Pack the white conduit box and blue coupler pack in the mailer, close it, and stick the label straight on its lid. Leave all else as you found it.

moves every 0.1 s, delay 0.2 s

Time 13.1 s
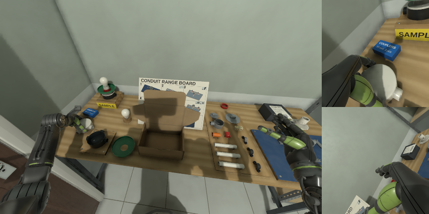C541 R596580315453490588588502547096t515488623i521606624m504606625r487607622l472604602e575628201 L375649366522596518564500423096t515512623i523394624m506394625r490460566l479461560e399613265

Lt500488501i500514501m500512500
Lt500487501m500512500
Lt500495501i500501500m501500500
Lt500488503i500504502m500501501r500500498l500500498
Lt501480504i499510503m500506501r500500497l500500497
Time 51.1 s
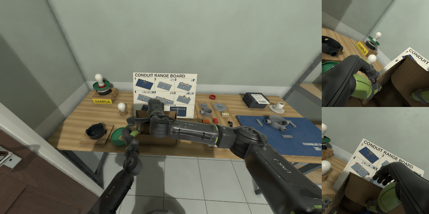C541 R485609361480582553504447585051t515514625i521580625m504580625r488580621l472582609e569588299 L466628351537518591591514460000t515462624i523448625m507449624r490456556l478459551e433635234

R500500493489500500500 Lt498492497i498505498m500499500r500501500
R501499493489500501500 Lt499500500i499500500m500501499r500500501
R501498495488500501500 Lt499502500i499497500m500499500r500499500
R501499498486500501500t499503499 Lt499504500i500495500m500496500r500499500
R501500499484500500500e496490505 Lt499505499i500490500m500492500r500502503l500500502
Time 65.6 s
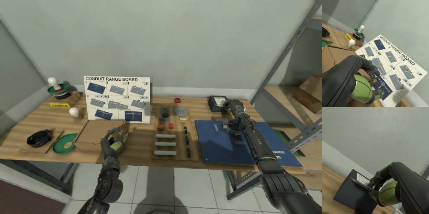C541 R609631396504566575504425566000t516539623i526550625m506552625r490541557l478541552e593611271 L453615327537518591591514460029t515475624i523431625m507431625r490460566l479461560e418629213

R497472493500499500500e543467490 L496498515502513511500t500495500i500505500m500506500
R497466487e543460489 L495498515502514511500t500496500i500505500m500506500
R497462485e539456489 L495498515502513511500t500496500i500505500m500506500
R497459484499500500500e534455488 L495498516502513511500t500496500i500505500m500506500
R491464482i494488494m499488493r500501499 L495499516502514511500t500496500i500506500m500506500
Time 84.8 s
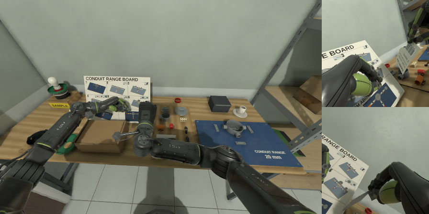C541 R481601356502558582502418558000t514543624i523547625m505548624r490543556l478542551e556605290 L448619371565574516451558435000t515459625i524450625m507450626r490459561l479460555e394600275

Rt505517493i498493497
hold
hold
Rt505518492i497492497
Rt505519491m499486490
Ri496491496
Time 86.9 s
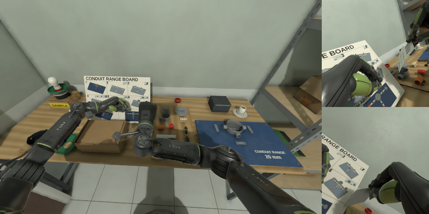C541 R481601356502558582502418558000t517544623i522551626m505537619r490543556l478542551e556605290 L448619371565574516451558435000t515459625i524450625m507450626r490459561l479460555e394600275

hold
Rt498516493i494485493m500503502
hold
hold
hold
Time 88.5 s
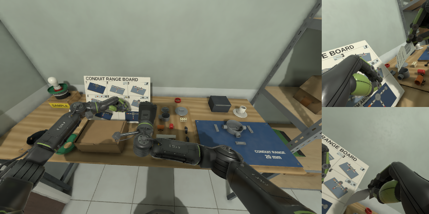C541 R481601356502558582502418558000t517544623i524550626m505539621r490543556l478542551e556605290 L448619371565574516451558435000t515459625i524450625m507450626r490459561l479460555e394600275

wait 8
Rt496514494i494482492m500499499
hold
hold
hold
hold
hold
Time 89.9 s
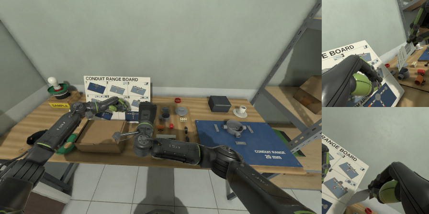C541 R481601356502558582502418558000t516544623i524550626m505539620r490543556l478542551e556605290 L448619371565574516451558435000t515459625i524450625m507450626r490459561l479460555e394600275

hold
hold
hold
hold
Rt495514493i495483492
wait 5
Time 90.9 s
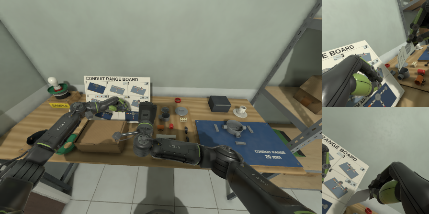C541 R481601356502558582502418558000t516543623i523550626m505538620r490543556l478542551e556605290 L448619371565574516451558435000t515459625i524450625m507450626r490459561l479460555e394600275

hold
Rt494514494i496482492
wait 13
Rt493514494i495484493m500501500
hold
hold
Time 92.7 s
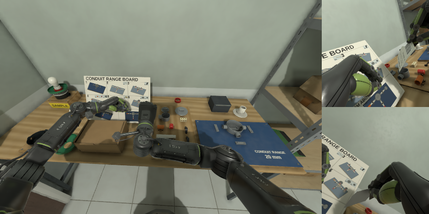C541 R481601356502558582502418558000t516543623i523549625m505538620r490543556l478542551e556605290 L448619371565574516451558435000t515459625i524450625m507450626r490459561l479460555e394600275

Ri494485493m500499500
hold
hold
hold
hold
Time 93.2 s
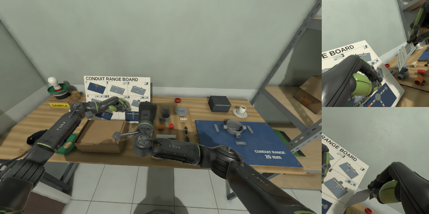C541 R481601356502558582502418558000t516543623i524549625m505538620r490543556l478542551e556605290 L448619371565574516451558435000t515459625i524450625m507450626r490459561l479460555e394600275

hold
hold
hold
hold
hold
hold
hold
hold
hold
hold
hold
hold
hold
Ri494484492
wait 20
R506499498501504505500
R510498497502508510500t494511495i495487494m500502500
R511498496501509512500t494509496i496489495m500503501
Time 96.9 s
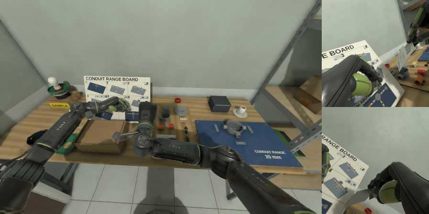C541 R481601356502557582503418557000t516543623i525549625m505538620r490543556l478542551e556605290 L448619371565574516451558435000t515459625i524450625m507450626r490459561l479460555e394600275

R511498497501509513500t495507497i496490496m501503502
R512498497502509513500t495505498i496491496m501504503
R512498497502509512500t495504498i495489495
R512499497501509512500i496490496m501505503e493504497
R511498497501509512500t495503499i496491497e493502498
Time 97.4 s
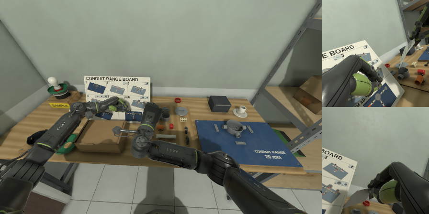C541 R487600355502556583531421552000t517544623i525550626m505539621r490543556l478542551e553610286 L448619371565574516451558435000t515459625i524450625m507450626r490459561l479460555e394600275

R511498497501509512500i496490496e494499500
R511498496501509511500e495496503
R507498497501506507500i498492497e497496504
hold
R501499499
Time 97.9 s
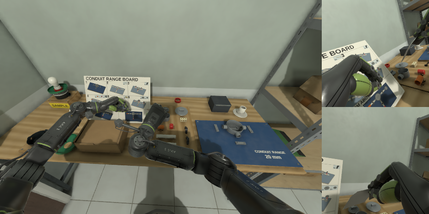C541 R493600354504555584555429544000t517542624i524549625m505540621r490543556l478542551e550610285 L448619371565574516451558435000t515459625i524450625m507450626r490459561l479460555e394600275

hold
hold
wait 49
B500501500
B498505500
B496512500
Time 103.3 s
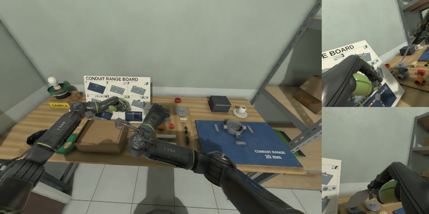C541 R493600354504554584556429543000t517542624i525549625m505540621r490543556l478542551e550610286 L448619371565574516451558435000t515459625i524450625m507450626r490459561l479460555e394600275

B493521500
B489530500
B486538501
B484544501
B482549501
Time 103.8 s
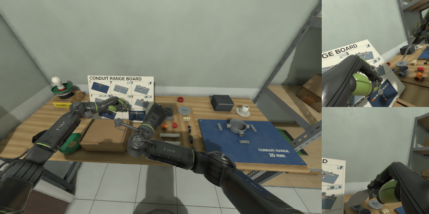C542 R492600353504555584556429543000t517542624i525549625m505540621r490543556l478542551e546610285 L447619370565574516451557435000t515459625i524450625m507450626r490459561l479460555e390600273

B481553500
L501499499 B480556500
B480557500
B480556501
B481554501
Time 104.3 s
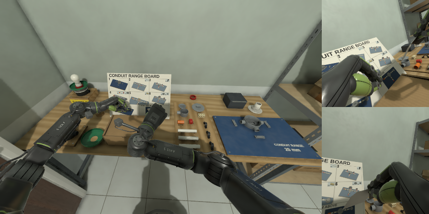C541 R492600354504554584556429543000t517542624i525549625m505540621r490543556l478542551e549610286 L448619370565574516451558435000t515459625i524450625m507450626r490459561l479460555e394600275

B482550501
B483546500
B486539500
B489532500
B491524501
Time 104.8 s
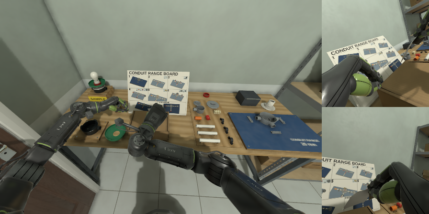C541 R493600354504554584556429543000t517542624i525549625m505540621r490543556l478542551e551610286 L449619371565574516451558435000t515459625i524450625m507450626r490459561l479460555e395600275

B494515500
hold
hold
hold
hold
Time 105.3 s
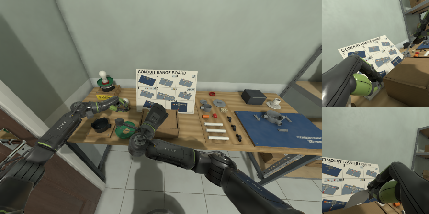C541 R494600354504554584556429543000t517542624i525549625m505540621r490543556l478542551e552610286 L449619371566574516451558435000t515459625i524450625m507450626r490459561l479460555e396600276

hold
hold
hold
hold
hold
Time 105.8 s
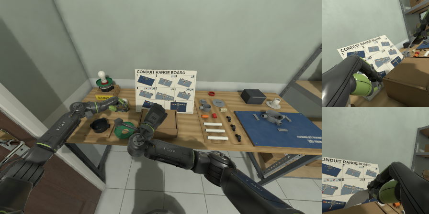C541 R493600354504554584556429543000t517542624i525549625m505540621r490543556l478542551e550610286 L448619370565574516451558435000t515459625i524450625m507450626r490459561l479460555e394600275

hold
hold
hold
hold
hold
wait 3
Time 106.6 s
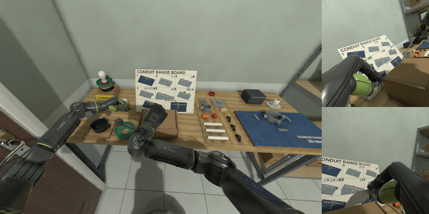C541 R493600354504554584556429543000t517542624i525549625m505540621r490543556l478542551e550610286 L448619371565574516451558435000t515459625i524450625m507450626r490459561l479460555e394600275

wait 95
R504505507500503501500e498495504 L511498508501503501500
R507510515500506503500e496490508 L520498517501507502500
R508512518500508503500e494488509 L525499521501508502500
R508513517500507503500e493489509 L526499520502507502500
R505513509500504502500e496491507 L533500510501505501500
R502513500e499494505 L540501500
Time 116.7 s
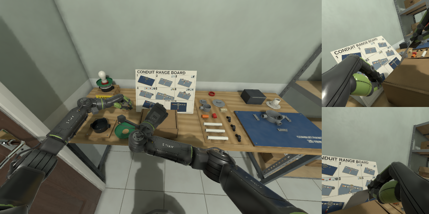C541 R495604359509555583561431539000t517542624i525549625m505540621r490543556l478542551e549607288 L455619377565575512445557439000t515459625i524450625m507450626r490459561l479460555e402598284

R501512493501501500500 L545502496
R501513489502500500500 L546504496
R500515488502500500500 L547504497
R501516489502500500500 L546506497
R500516491502500500500 L539506497
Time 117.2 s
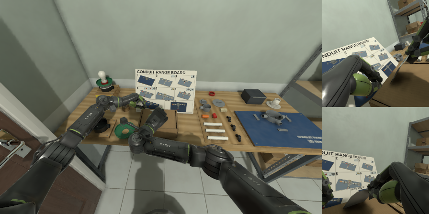C541 R496611360511553584564431535000t517542624i525549625m505540621r490543556l478542551e548606289 L476621379565575509442557442000t515459625i524450625m507450626r490459561l479460555e412599290

R501515492502500500500 L530506497
R500510494 L520506498
R500506496 L512507498
L506506499
R501500498 L502505499
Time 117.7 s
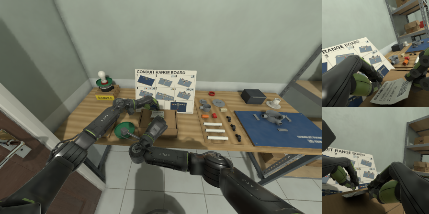C541 R496619356511551586563430533000t517542624i525549625m505540621r490543556l478542551e548610285 L494625378565575509442557442000t515459625i524450625m507450626r490459561l479460555e420602292

hold
hold
hold
hold
hold
R502498499
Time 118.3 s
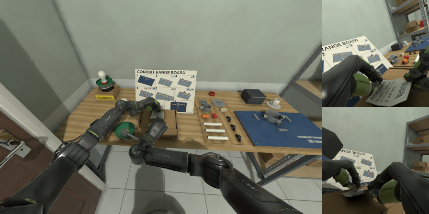C541 R496620355511551585563430533000t517542624i525549625m505540621r490543556l478542551e548611285 L495627378565575509442557442000t515459625i524450625m507450626r490459561l479460555e422603292

L502498499
hold
hold
hold
hold
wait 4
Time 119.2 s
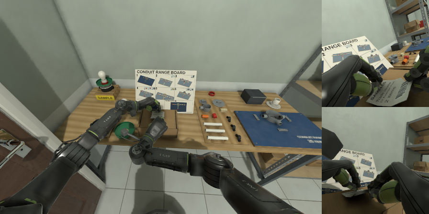C541 R496620355511551585563430533000t517542624i525549625m505540621r490543556l478542551e548611285 L496627378565575509442557442000t515459625i524450625m507450626r490459561l479460555e422603292

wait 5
L501500498
L501505498
L501509499
L501510499
L500510499t500495498i499504499m499504498
L501508498500500501500t500492496i498507497m499507496r500500499l500499499
Rt496506498i496492497m500504503 Lt500495498i498509497m499508497r500499498l500499498
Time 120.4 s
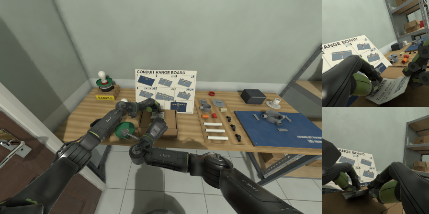C541 R496620356511551585563430533000t517542624i525549625m505540621r490543556l478542551e548611285 L496630378566575510442558443000t516455624i524448626m507448626r490459561l479460555e423604292

Rt496507497m500503502 L501506499t500497499i498507498l500499499
Rt496505498i497493498m501504503 Lt499500500i499505499m499506499
Rm501503502 Lt499497498i498505498m499507497r500500501
Rm501504502
hold
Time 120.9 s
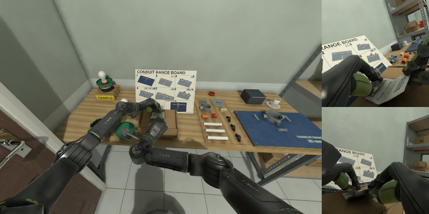C541 R496620356511551586563430533000t517542624i525549625m505540621r490543556l478542551e548611285 L496629379566575510442559443000t516456623i525450626m506449626r490458559l479459554e423604292

Lt499500500i500502500m500504499
Ri497492497
Lt499499499l500501501
Rt497503499i498495499m500502502 Lt499497499i499503499m499506498
Rt499501500i499499500m500501501
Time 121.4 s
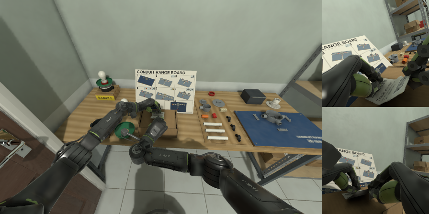C541 R496620356511551586563430533000t517542624i525549625m505540621r490543556l478542551e548611285 L496629379566575510442559443000t516457623i525450626m507450626r490458560l479459554e423604292

Rt500498500i500502500m500502500 Lt499497499
Rt500496500i500503501m501504500
R501499500t499492500i499507500m501511501r500499501l500500501 Lt499498499m500505498
Rt498481500i499516499m502525503r500498504l500498504 Lt499500499i499502499m500504498
Rt497479500i500514500m501526503r500499503l500499503 Lt499497499i499503499m499506498
